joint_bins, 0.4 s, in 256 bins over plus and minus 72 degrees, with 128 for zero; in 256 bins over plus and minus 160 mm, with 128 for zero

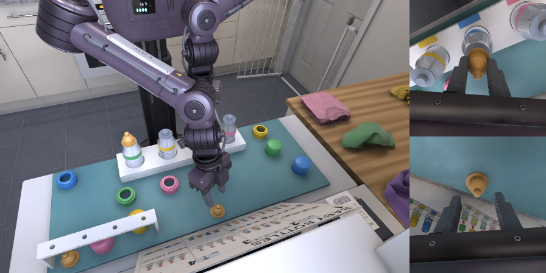R joints 91 1 -119 59 -53 8 124, 613 21 86, 21 12 -97, -50 86 0, 44. L joints 109 21 -113 113 -68 10 151, 399 49 176, 0 0 -100, 50 87 0, 24. Torso joints 774. Base. Camera 905 -138 670, -63 26 -73, 35 94 3

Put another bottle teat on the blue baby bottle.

127 128 128 127 129 128 128 103 128 128 128 128 128 128 128 52 128 128 128 128
